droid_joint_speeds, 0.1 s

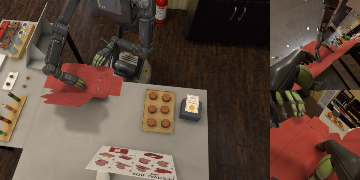R joints 49 16 -44 50 80 -85 -89, 510 -106 795, -3 3 -100, -27 96 3, 96, tips 17 -13 123, 21 103 125, 4 108 125, -12 104 122, -28 100 105. L joints 26 13 -110 95 -67 -96 106, 313 -47 796, 78 -13 -61, -61 9 -79, 72, tips 15 -3 125, 21 -90 125, 4 -91 125, -13 -91 122, -28 -92 108. Torso joints 458. Base. Camera 917 570 2011, -38 -21 -90, -40 91 -4

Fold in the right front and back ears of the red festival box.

[-0.01, 0.01, 0.00, 0.03, 0.00, 0.00, 0.01, 0.13, -0.012, 0.008, 0.003, 0.000, 0.000, 0.000, 0.000, 0.000, 0.000, 0.000, 0.000, 0.000, 0.000, 0.000, 0.000, -0.01, -0.02, 0.00, 0.01, -0.01, -0.02, -0.02, 0.24, 0.000, 0.000, 0.000, 0.000, 0.000, 0.000, 0.000, 0.000, 0.000, 0.000, 0.000, 0.000, 0.000, 0.000, 0.000, 0.001, 0.003, 0.002, 0.01]
